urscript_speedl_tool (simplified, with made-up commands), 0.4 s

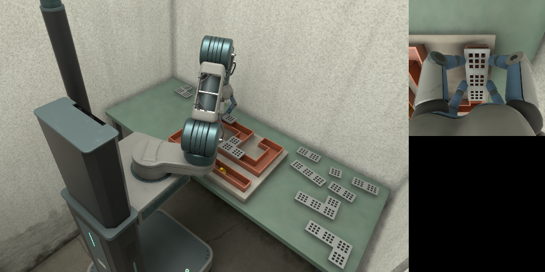R 116 773 1060, 0 100 0, 100 0 8, 68, tips 0 -43 157, 44 0 157, 0 44 157, -44 0 157. Base. Camera 857, 4 66 75, 100 -6 0

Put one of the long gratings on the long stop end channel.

speedl(in_tool([0.000, 0.000, 0.028, 0.00, 0.00, 0.00]), a=5)
rq_move(170)
set_thumb([0.000, 0.000, 0.000])
set_index([-0.003, 0.000, 0.000])
set_middle([0.000, -0.003, 0.002])
set_ring([0.004, 0.000, 0.002])
set_base([0.000, 0.000, 0.000])
